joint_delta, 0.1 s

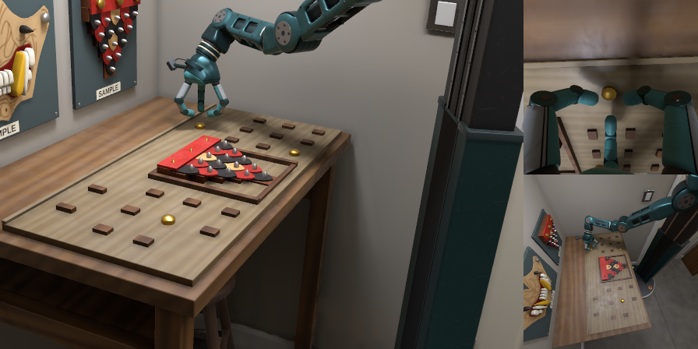R joints 50 44 46 40 -88 93, 473 -363 49, 0 0 -100, -81 -59 0, 38, tips 0 -28 136, 24 14 137, -24 14 137. Torso joints 739. Base. Camera 336 1295 601, -2 -92 -39, -100 -1 7

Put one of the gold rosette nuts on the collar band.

R498502462502529479499t500501500i500500500m500500500 B500500500
